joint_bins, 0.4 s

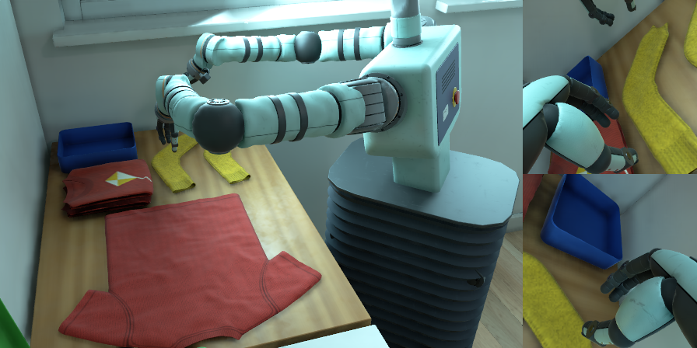R joints 91 13 -55 56 69 -83 66, 656 84 909, 0 0 -100, 96 29 0, 34, tips 13 16 104, 18 63 106, 3 63 105. L joints 81 83 -72 107 97 -51 30, 559 263 908, 0 0 -100, -86 51 0, 36, tips 13 -15 105, 18 -63 105, 3 -63 105. Torso joints 184. Base. Camera -192 1156 1536, 41 -74 -53, -88 -48 0

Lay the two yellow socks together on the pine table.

126 127 127 127 125 131 129 107 128 128 128 128 128 128 128 128 128 125 126 127 127 124 131 128 112 128 128 128 128 128 128 128 128 128 128 128 128 128
